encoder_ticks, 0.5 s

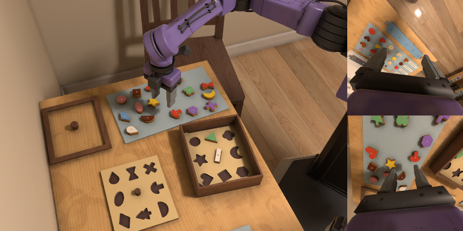R joints 111 100 72 98 -55 -114 36, 385 -572 879, 0 1 -100, 0 100 1, 46. L joints 132 -9 36 53 9 -98 64, 581 4 1028, 0 0 -100, 0 100 0, 94. Torso joints 670. Base. Camera 921 -141 1694, -49 -36 -80, -59 80 0
3315,3188,2867,3166,1423,747,2463,46,3546,1949,2461,2655,2147,928,2781,94,670,0,0,2048

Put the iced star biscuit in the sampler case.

3305,3189,2823,3072,1369,834,2391,46,3546,1949,2460,2656,2147,928,2781,94,670,0,0,2048
